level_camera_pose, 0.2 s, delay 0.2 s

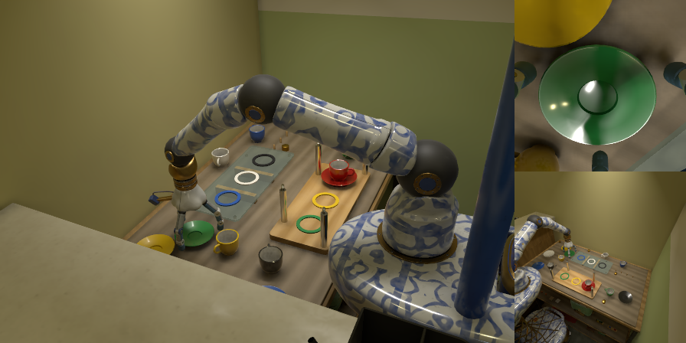R -230 797 990, 0 100 0, 39 0 92, 123, tips 0 -70 147, 60 35 147, -60 35 147. Base. Camera 839, -4 53 85, 100 7 0
R443699497500600500539500592123t500500500i500500500m500500500 B500500500

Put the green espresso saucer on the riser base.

R442702497500600500539499592095t500508500i488493500m512493500
